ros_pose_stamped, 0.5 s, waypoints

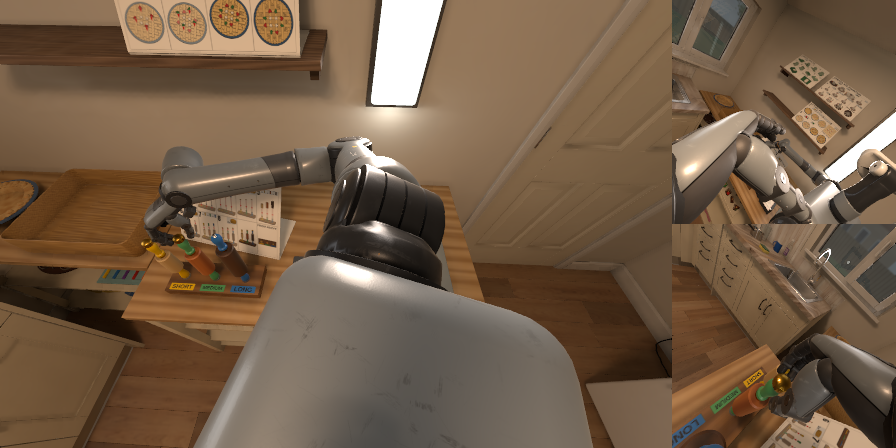R 578 -269 297, 0 0 -100, 81 59 -1, 33, tips 17 22 124, 26 71 124, 6 71 125, -13 41 66. L 168 294 835, -27 -93 -24, -96 28 -1, 96, tips 17 13 122, 29 -106 123, 6 -107 125, -18 -107 121. Base. Head -71 54. Camera 73 -70 835, 19 -56 -81, -95 -32 0
right_pose: {position: {x: 0.5784, y: -0.2689, z: 0.2970}, orientation: {x: -0.454, y: -0.891, z: 0.003, w: 0.001}}
right_gripper: {position: 0.0331}
right_thumb: {thumb_x: 0.0167, thumb_y: 0.0218, thumb_z: 0.1239}
right_index: {index_x: 0.0258, index_y: 0.0714, index_z: 0.1245}
right_middle: {middle_x: 0.0056, middle_y: 0.0714, middle_z: 0.1245}
right_ring: {ring_x: -0.0131, ring_y: 0.0406, ring_z: 0.0664}
left_pose: {position: {x: 0.1683, y: 0.2941, z: 0.8351}, orientation: {x: 0.471, y: -0.631, z: 0.372, w: 0.491}}
left_gripper: {position: 0.0960}
left_thumb: {thumb_x: 0.0169, thumb_y: 0.0127, thumb_z: 0.1219}
left_index: {index_x: 0.0291, index_y: -0.1060, index_z: 0.1235}
left_middle: {middle_x: 0.0056, middle_y: -0.1069, middle_z: 0.1246}
left_ring: {ring_x: -0.0180, ring_y: -0.1070, ring_z: 0.1210}
base: {forward: 0.0000, left: 0.0000, turn_left: 0.000}
head: {pan: -1.247, tilt: 0.942}

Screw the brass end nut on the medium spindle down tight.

right_pose: {position: {x: 0.5814, y: -0.2690, z: 0.2982}, orientation: {x: 0.036, y: -0.999, z: -0.003, w: 0.001}}
right_gripper: {position: 0.0325}
right_index: {index_x: 0.0253, index_y: 0.0715, index_z: 0.1244}
right_ring: {ring_x: -0.0134, ring_y: 0.0406, ring_z: 0.0657}
left_pose: {position: {x: 0.1691, y: 0.2942, z: 0.8345}, orientation: {x: 0.471, y: -0.631, z: 0.372, w: 0.491}}
left_thumb: {thumb_x: 0.0168, thumb_y: 0.0126, thumb_z: 0.1220}
base: {forward: -0.0001, left: 0.0000, turn_left: 0.001}
head: {pan: -1.245, tilt: 0.940}
